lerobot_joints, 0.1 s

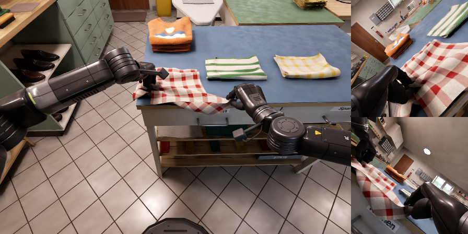R joints 77 65 -97 125 -20 -46 100, 534 -194 890, 65 18 -74, 72 19 67, 0, tips 16 39 125, 22 51 126, 3 48 126, -13 47 122, -28 49 109. L joints 79 33 -75 94 42 -66 53, 613 93 875, 14 -3 -99, -97 20 -14, 0, tips 17 -43 122, 21 -58 125, 4 -58 124, -12 -54 122, -28 -56 110. Torso joints 228. Base. Head 0 46. Camera 123 -1 1308, 62 0 -79, 0 -100 0
{"right_j1.pos": 76.8, "right_j2.pos": 65.1, "right_j3.pos": -96.6, "right_j4.pos": 124.6, "right_j5.pos": -19.6, "right_j6.pos": -46.4, "right_j7.pos": 100.0, "right_grip.pos": 0, "right_thumb_x.pos": 15.9, "right_thumb_y.pos": 38.9, "right_thumb_z.pos": 125.3, "right_index_x.pos": 21.9, "right_index_y.pos": 51.1, "right_index_z.pos": 125.9, "right_middle_x.pos": 3.1, "right_middle_y.pos": 48.4, "right_middle_z.pos": 126.1, "right_ring_x.pos": -12.6, "right_ring_y.pos": 47.2, "right_ring_z.pos": 121.9, "right_little_x.pos": -28.0, "right_little_y.pos": 49.0, "right_little_z.pos": 109.5, "left_j1.pos": 79.3, "left_j2.pos": 32.6, "left_j3.pos": -75.5, "left_j4.pos": 94.1, "left_j5.pos": 41.8, "left_j6.pos": -66.3, "left_j7.pos": 52.7, "left_grip.pos": 0, "left_thumb_x.pos": 16.6, "left_thumb_y.pos": -43.3, "left_thumb_z.pos": 122.1, "left_index_x.pos": 20.6, "left_index_y.pos": -58.1, "left_index_z.pos": 124.6, "left_middle_x.pos": 4.2, "left_middle_y.pos": -58.1, "left_middle_z.pos": 124.4, "left_ring_x.pos": -12.4, "left_ring_y.pos": -54.3, "left_ring_z.pos": 121.5, "left_little_x.pos": -27.7, "left_little_y.pos": -56.4, "left_little_z.pos": 109.6, "t1.pos": 227.7, "forward.pos": 0.0, "left.pos": 0.0, "turn_left.pos": 0.0, "pan.pos": -0.1, "tilt.pos": 45.8}

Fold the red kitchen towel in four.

{"right_j1.pos": 76.8, "right_j2.pos": 65.1, "right_j3.pos": -96.6, "right_j4.pos": 124.6, "right_j5.pos": -19.6, "right_j6.pos": -46.5, "right_j7.pos": 100.0, "right_grip.pos": 0, "right_thumb_x.pos": 16.6, "right_thumb_y.pos": 55.1, "right_thumb_z.pos": 119.7, "right_index_x.pos": 20.3, "right_index_y.pos": 40.4, "right_index_z.pos": 122.0, "right_middle_x.pos": 4.0, "right_middle_y.pos": 44.0, "right_middle_z.pos": 123.7, "right_ring_x.pos": -12.7, "right_ring_y.pos": 47.1, "right_ring_z.pos": 121.9, "right_little_x.pos": -27.8, "right_little_y.pos": 49.3, "right_little_z.pos": 109.4, "left_j1.pos": 79.1, "left_j2.pos": 32.5, "left_j3.pos": -75.6, "left_j4.pos": 94.0, "left_j5.pos": 41.5, "left_j6.pos": -66.1, "left_j7.pos": 52.7, "left_grip.pos": 0, "left_thumb_x.pos": 16.3, "left_thumb_y.pos": -48.2, "left_thumb_z.pos": 120.0, "left_index_x.pos": 20.4, "left_index_y.pos": -52.8, "left_index_z.pos": 122.8, "left_middle_x.pos": 4.3, "left_middle_y.pos": -57.1, "left_middle_z.pos": 124.3, "left_ring_x.pos": -12.4, "left_ring_y.pos": -54.3, "left_ring_z.pos": 121.6, "left_little_x.pos": -27.7, "left_little_y.pos": -56.4, "left_little_z.pos": 109.6, "t1.pos": 227.6, "forward.pos": 0.1, "left.pos": 0.0, "turn_left.pos": 0.0, "pan.pos": -0.1, "tilt.pos": 45.8}
